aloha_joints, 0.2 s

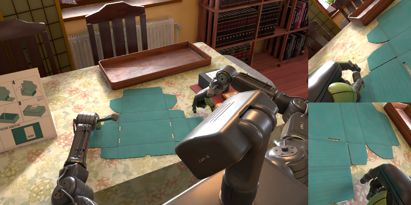R joints 67 66 -58 87 81 -73 -2, 525 -391 782, -14 -5 -99, 93 35 -15, 56, tips 15 -2 125, 15 95 125, 6 44 74, -10 41 66, -21 39 60. L joints 73 10 -62 50 49 -50 18, 725 45 758, 18 -7 -98, -92 34 -19, 0, tips 33 -78 94, 29 -110 121, 5 -40 64, -10 -37 59, -22 -37 54. Torso joints 229. Base. Camera -176 300 1544, 69 -43 -58, -55 -83 -5
[1.278, 0.177, -1.086, 0.867, 0.848, -0.877, 0.310, 0.00, 0.033, -0.078, 0.094, 0.029, -0.110, 0.121, 0.005, -0.040, 0.064, -0.010, -0.037, 0.059, -0.022, -0.037, 0.054, 1.177, 1.144, -1.008, 1.527, 1.415, -1.268, -0.037, 0.59, 0.015, -0.002, 0.125, 0.015, 0.095, 0.125, 0.006, 0.044, 0.074, -0.010, 0.041, 0.066, -0.021, 0.039, 0.060, 0.229, 0.000, 0.000, 0.000]

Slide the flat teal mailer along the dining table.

[1.273, 0.176, -1.087, 0.865, 0.845, -0.871, 0.311, 0.00, 0.033, -0.078, 0.095, 0.029, -0.110, 0.121, 0.005, -0.040, 0.064, -0.010, -0.038, 0.059, -0.022, -0.038, 0.055, 1.171, 1.146, -1.009, 1.528, 1.414, -1.262, -0.037, 0.59, 0.014, -0.002, 0.124, 0.015, 0.096, 0.125, 0.006, 0.044, 0.074, -0.010, 0.041, 0.065, -0.021, 0.039, 0.060, 0.229, 0.000, 0.000, 0.000]
